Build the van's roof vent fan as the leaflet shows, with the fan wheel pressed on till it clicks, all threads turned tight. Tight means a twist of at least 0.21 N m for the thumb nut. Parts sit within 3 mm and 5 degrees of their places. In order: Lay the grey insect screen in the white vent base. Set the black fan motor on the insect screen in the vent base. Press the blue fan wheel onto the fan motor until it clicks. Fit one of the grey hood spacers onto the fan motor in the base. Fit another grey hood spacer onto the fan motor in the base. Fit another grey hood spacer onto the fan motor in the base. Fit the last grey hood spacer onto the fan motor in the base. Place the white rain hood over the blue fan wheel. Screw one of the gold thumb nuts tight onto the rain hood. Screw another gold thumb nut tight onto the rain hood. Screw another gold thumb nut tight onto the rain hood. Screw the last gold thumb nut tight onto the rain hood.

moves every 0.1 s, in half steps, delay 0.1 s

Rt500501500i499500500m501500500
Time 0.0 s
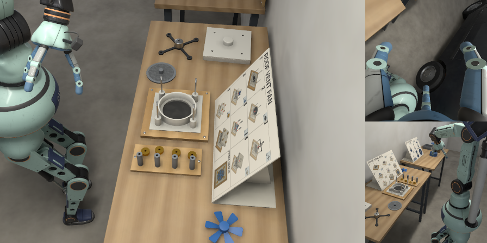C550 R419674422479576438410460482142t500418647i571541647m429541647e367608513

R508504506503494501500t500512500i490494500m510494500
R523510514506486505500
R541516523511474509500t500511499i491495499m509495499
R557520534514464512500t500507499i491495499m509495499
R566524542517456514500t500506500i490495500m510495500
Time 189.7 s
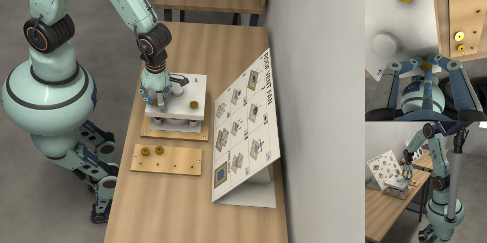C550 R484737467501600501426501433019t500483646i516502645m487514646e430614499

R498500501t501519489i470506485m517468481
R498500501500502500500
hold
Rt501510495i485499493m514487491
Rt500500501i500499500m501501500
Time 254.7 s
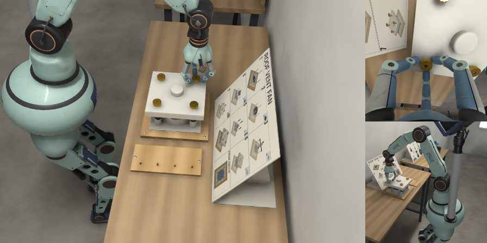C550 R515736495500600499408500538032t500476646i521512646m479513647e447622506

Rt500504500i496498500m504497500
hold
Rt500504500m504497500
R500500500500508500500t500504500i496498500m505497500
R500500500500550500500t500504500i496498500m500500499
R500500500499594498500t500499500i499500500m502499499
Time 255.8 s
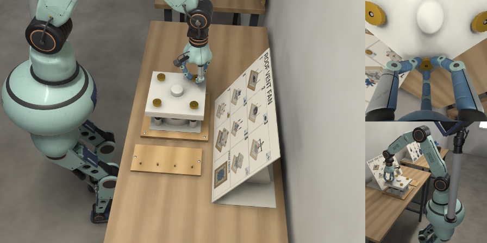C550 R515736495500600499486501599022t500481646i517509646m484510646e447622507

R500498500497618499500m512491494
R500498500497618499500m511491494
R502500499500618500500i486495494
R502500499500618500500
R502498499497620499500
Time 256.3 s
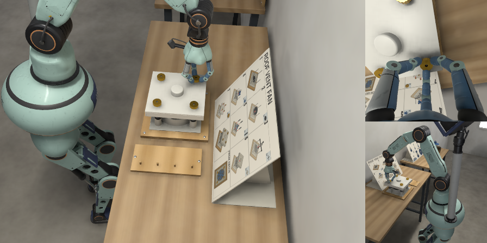C550 R515736495499600499583501556021t500481646i517509646m484510646e447622507

R502498499497618499500
R502500499499618498500
R502500499499618498500
R501500497499618498500
R501500497497618499500
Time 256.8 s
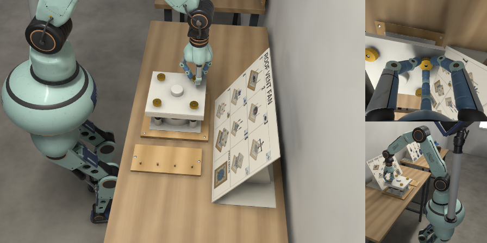C550 R515736495499600499586500449021t500481646i516508646m484509646e447622507

R501498497497618499500
R501498497499618498500
R501500497499618498500
R501500497498618501500
R500498500498618501500
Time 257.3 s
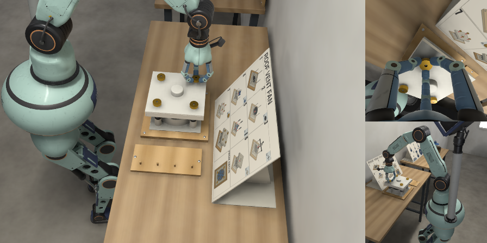C550 R515736495499600500492500400021t500481646i516508646m483508646e447622506

R499500498497618499500
R499500498497618499500
R500498500497618499500
R502500499499610498500t500511495i488494494
R500500500499568498500
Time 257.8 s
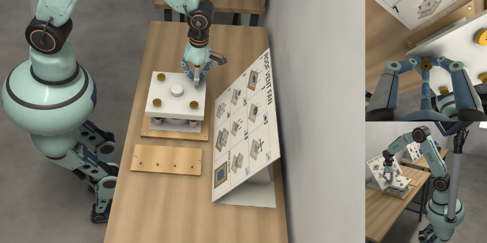C550 R515736495499600500407499464021t500481646i516509646m483509646e447622506

R500498500500524500500
Rt500509496i490495495m511493495
Rt500507497i492496496m508494496
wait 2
Rt500504499i496498498m504497498
R500500500500498500500t500501500i499500500m501500500
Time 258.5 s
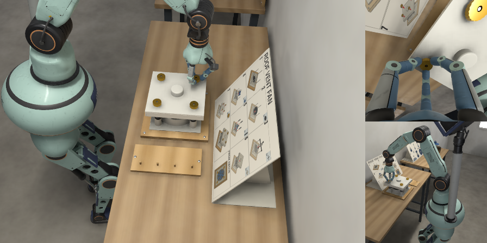C550 R515736495500600500400500494022t500481646i516509646m483509647e447622506

Rt500498500i502501500m498501500
R500500500500492500500t500496500i503502500m497502500
R500500500500450500500
R500500500500406500500t500498500m498501500
R500500500500388500500i502501500m498501500
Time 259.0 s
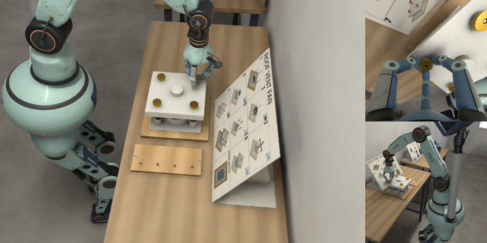C550 R515736495500600500405500468029t500477646i519511646m480511647e447622506

R499500498500384500500t500499500
R499500498502382499500
R500500500502384499500
R500500500502382499500
R500500500500384500500
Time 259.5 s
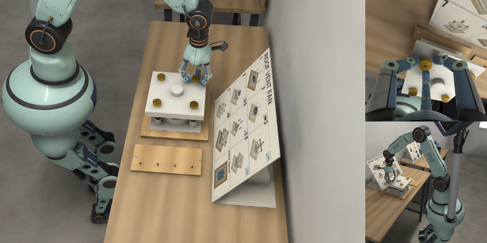C550 R515736495501600500487500401032t500476646i521512646m478512647e447622506

R500500500500384500500
R500500500503382501500
R500500500503382501500
R500500500500382500500
R500500500500382500500
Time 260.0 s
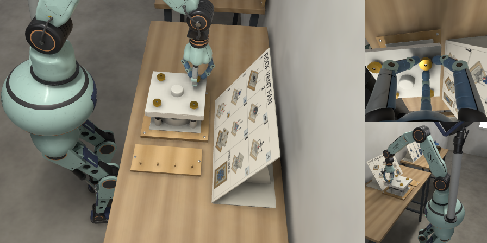C550 R515736495500600501583500445032t500476646i521512646m478512647e447622506

R500500500502382499500
R500500500502382499500
R500500500500382500500
R500500500500382500500
R500500500500384500500
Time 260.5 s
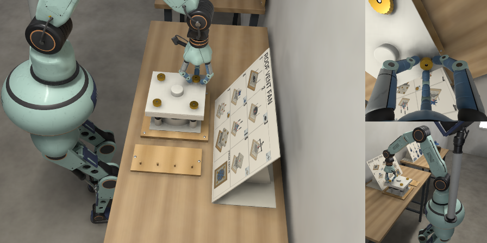C550 R515736495500600500586500551032t500476646i521512646m478512647e447622506

R500500500500384500500
R500500500501382502500
R500500500503382501500
R500500500502382499500
R500500500500382500500
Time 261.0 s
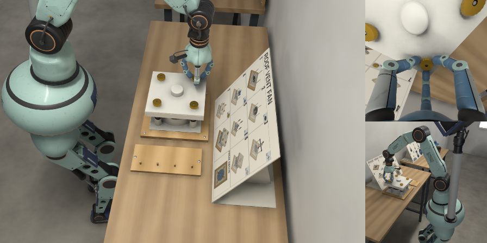C550 R515736495499600501491499600032t500476646i521512646m478512647e447622506

R500500500500384500500
R500500500502382499500
R500500500502390499500
R500500500500432500500
R500500500500476500500
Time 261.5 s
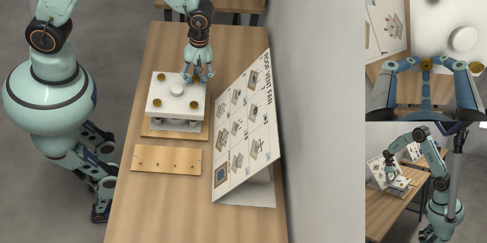C550 R515736495499600500410500543032t500476646i521512646m478512647e447622506

hold
hold
Rt500505500i496498500m505497500
hold
R500500500500502500500i496498500m505497500
R500500500500510500500t500505500i496498500m501500499
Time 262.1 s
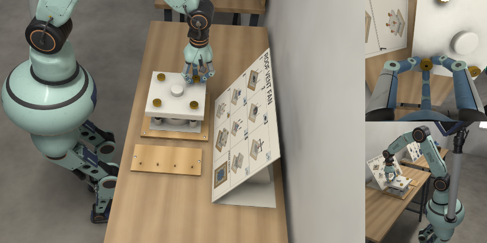C550 R515736495500600500408500538026t500479646i519511647m481511647e447622506

R500500500500550500500t500505500i500500499m501500499
R500500500498592501500t500502499i497498499m505497498
R500500500498614501500t500505497i492495496m511493496
R500500500498618501500t500509495i486492493m515490493
R500500500497616499500t500510495i484493493m514491493
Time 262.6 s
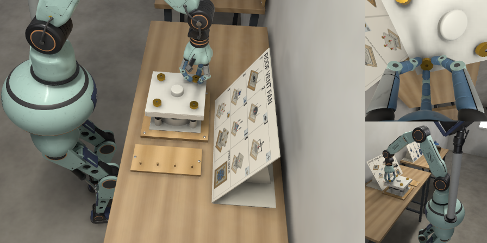C550 R515736495499600500445500584023t500482647i518509647m483510647e447622506

R500500500497618499500
R500500500500618500500
R500500500500618500500i485494493
R500500500498618501500m512493494
R500500500498618501500
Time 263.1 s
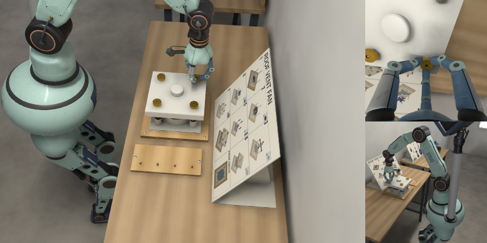C550 R515736495499600500551500586021t500482646i518509646m484509646e447622506

R500500500498618501500
R500500500497618499500
R502500499497618499500
R502500499500618500500
R502500499500616500500
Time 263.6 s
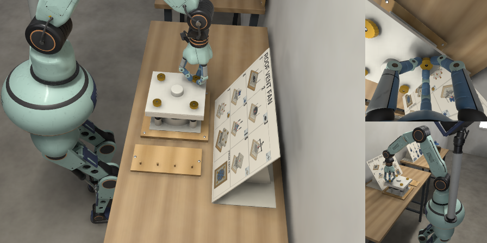C550 R515736495499600500600501490021t500482646i517508646m484508646e447622506

R502500499497618499500
R502500499497618499500
R502500499500618500500
R502500499500618500500
R502500499498618501500
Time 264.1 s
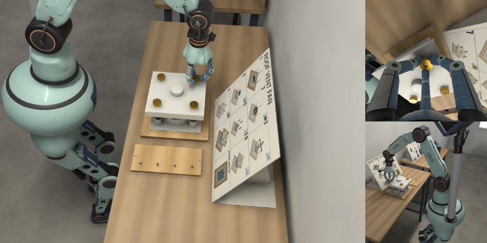C550 R515736495499600500535501406021t500481646i517508646m483508646e447622506

R502500499497618499500
R501500497497618499500
R501498497498618501500
R501500497498618501500
R501500497497620499500
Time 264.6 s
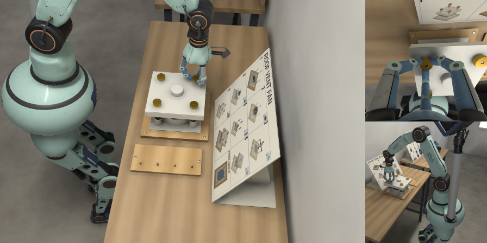C550 R515736495499600500431500427021t500482646i517509646m483508647e447622506

R499498498497610499500
R499500498500570500500
hold
Rt500511495m514495494
hold
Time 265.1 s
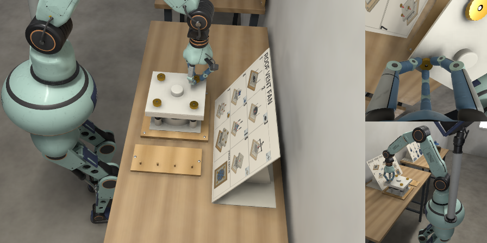C550 R515736495500600500400500495021t500482646i516509646m483508647e447622506

Rt500508496i490496495m511496495
Rt500503499i496498499m504498499
Rt500499500i501500500m499500500
Rt500497500i503501500m497501500
R499500498500490500500t500496500i504502500m496502500
R500500500500450500500
R500500500500406500500i502501500
R500500500500386500500t500499500m499501500
R500500500502382499500t500499500i500501500m500501499
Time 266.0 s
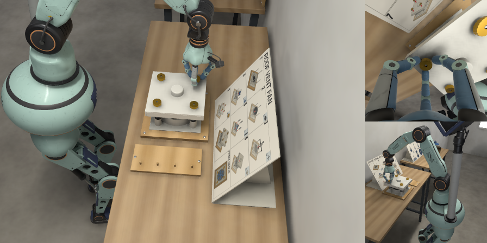C550 R515736495500600500409500459031t500477646i521511647m478510647e447622506

R500500500502384499500m500501499
R500500500502382499500t500499500
R500500500502382499500m500501500
R500500500502382499500
R500500500502382499500i501500500
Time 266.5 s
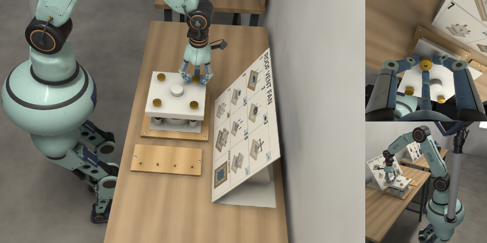C550 R515736495500600500497500400032t500476646i520512646m478511646e447622506

R500500500502382499500
R500500500500382500500
R500500500500382500500
R502500499502382499500
R502500499502382499500
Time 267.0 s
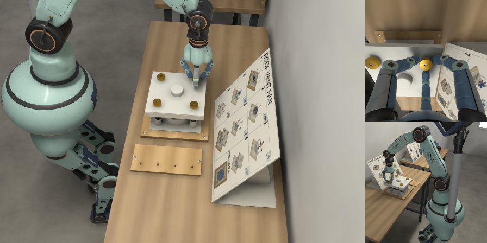C550 R515736495500600501589500454033t500476646i521512646m478512646e447622506

R500500500500384500500
R500500500500382500500
R500500500502382499500
R500500500503380501500
R500500500500382500500
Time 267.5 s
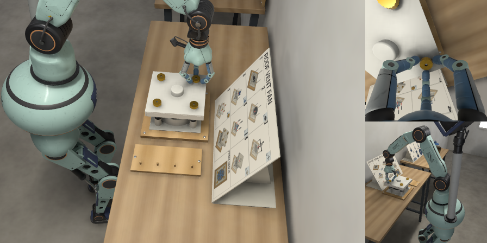C550 R515736495500600501580499560033t500476646i521512646m478512646e447622506

R500500500500384500500
R500498500500382500500
R500500500502384499500
R500500500502384499500
R500500500500382500500
